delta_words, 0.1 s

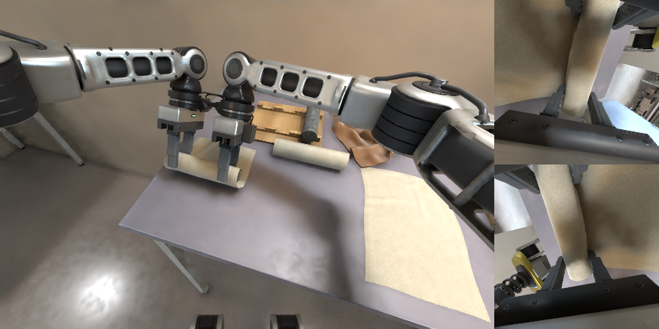R -45 354 288, -17 84 -52, 26 54 80, 43. L -158 354 326, -17 83 -52, -27 -55 -79, 43. Base. Head 0 49. Camera 398, 0 75 66, 100 0 0

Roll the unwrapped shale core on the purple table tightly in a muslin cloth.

R left 1 down 3 near 3 tipaway 0 close 5 L left 1 down 3 near 3 tipaway 0 close 5 B500500500
